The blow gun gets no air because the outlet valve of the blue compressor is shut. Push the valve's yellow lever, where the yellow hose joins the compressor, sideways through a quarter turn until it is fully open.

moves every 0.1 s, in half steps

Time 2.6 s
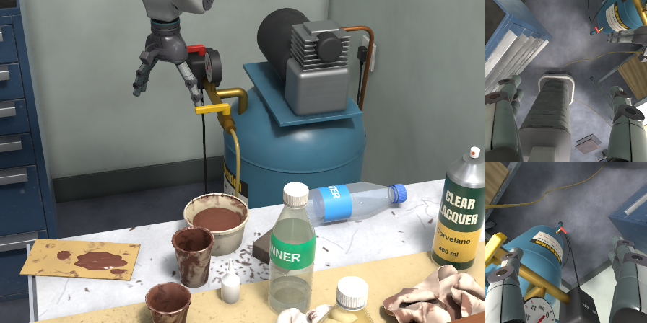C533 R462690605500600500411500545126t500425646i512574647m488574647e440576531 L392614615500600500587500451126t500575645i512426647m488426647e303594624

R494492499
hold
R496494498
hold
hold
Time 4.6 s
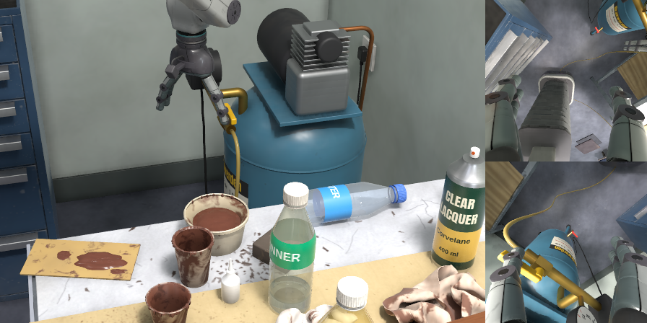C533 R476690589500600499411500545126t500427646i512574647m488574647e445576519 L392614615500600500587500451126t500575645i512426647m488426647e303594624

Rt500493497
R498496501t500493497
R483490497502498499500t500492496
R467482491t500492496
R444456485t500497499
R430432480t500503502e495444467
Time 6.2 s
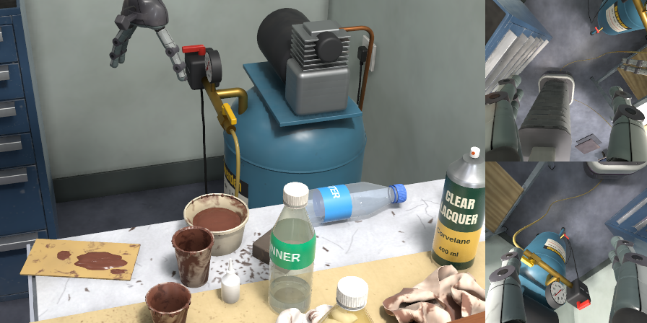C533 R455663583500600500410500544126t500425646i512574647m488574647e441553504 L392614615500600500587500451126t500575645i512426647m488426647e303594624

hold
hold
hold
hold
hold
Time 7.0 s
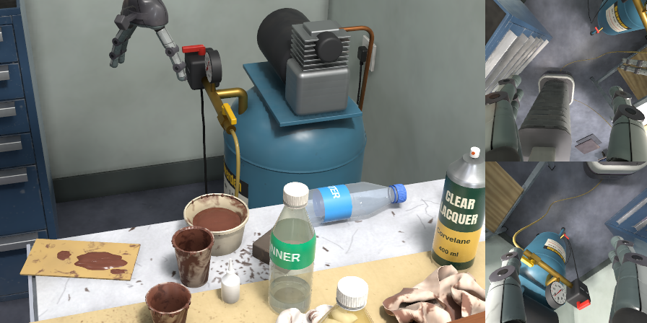C533 R455662583500600500410500544126t500425646i512574647m488574647e441553504 L392614615500600500587500451126t500575645i512426647m488426647e303594624

done
